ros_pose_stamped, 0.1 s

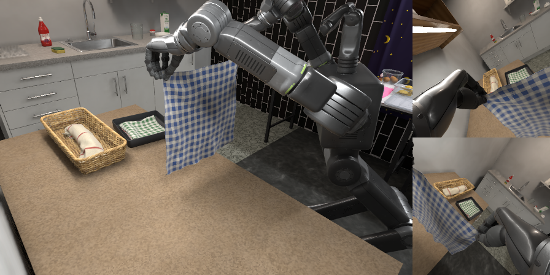R 421 165 398, 11 4 -99, 96 -28 9, 0, tips 14 39 125, 21 49 125, 4 47 126, -13 47 122, -28 49 110. L 577 408 397, 31 -22 -93, -84 39 -37, 0, tips 12 -39 125, 20 -50 126, 4 -48 126, -13 -47 122, -28 -49 109. Base. Camera 298 1053 603, 21 -84 -50, -97 -26 4
right_pose: {position: {x: 0.4213, y: 0.1652, z: 0.3983}, orientation: {x: 0.799, y: 0.599, z: 0.056, w: 0.016}}
right_gripper: {position: 0.0000}
right_thumb: {thumb_x: 0.0141, thumb_y: 0.0395, thumb_z: 0.1253}
right_index: {index_x: 0.0206, index_y: 0.0493, index_z: 0.1252}
right_middle: {middle_x: 0.0043, middle_y: 0.0471, middle_z: 0.1256}
right_ring: {ring_x: -0.0127, ring_y: 0.0469, ring_z: 0.1217}
right_little: {little_x: -0.0277, little_y: 0.0489, little_z: 0.1096}
left_pose: {position: {x: 0.5766, y: 0.4082, z: 0.3971}, orientation: {x: -0.524, y: 0.830, z: -0.180, w: 0.071}}
left_gripper: {position: 0.0000}
left_thumb: {thumb_x: 0.0122, thumb_y: -0.0389, thumb_z: 0.1255}
left_index: {index_x: 0.0200, index_y: -0.0504, index_z: 0.1256}
left_middle: {middle_x: 0.0036, middle_y: -0.0481, middle_z: 0.1260}
left_ring: {ring_x: -0.0125, ring_y: -0.0466, ring_z: 0.1218}
left_little: {little_x: -0.0278, little_y: -0.0488, little_z: 0.1088}
base: {forward: 0.0000, left: 0.0000, turn_left: 0.000}

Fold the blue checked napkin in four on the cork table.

right_pose: {position: {x: 0.4214, y: 0.1651, z: 0.3983}, orientation: {x: 0.799, y: 0.599, z: 0.055, w: 0.016}}
right_thumb: {thumb_x: 0.0169, thumb_y: 0.0573, thumb_z: 0.1190}
right_index: {index_x: 0.0196, index_y: 0.0387, index_z: 0.1218}
right_middle: {middle_x: 0.0047, middle_y: 0.0427, middle_z: 0.1231}
right_ring: {ring_x: -0.0127, ring_y: 0.0471, ring_z: 0.1217}
right_little: {little_x: -0.0277, little_y: 0.0488, little_z: 0.1096}
left_pose: {position: {x: 0.5767, y: 0.4082, z: 0.3971}, orientation: {x: -0.524, y: 0.830, z: -0.180, w: 0.071}}
left_thumb: {thumb_x: 0.0163, thumb_y: -0.0580, thumb_z: 0.1189}
left_index: {index_x: 0.0195, index_y: -0.0391, index_z: 0.1216}
left_middle: {middle_x: 0.0039, middle_y: -0.0433, middle_z: 0.1235}
left_ring: {ring_x: -0.0125, ring_y: -0.0465, ring_z: 0.1218}
left_little: {little_x: -0.0277, little_y: -0.0487, little_z: 0.1087}
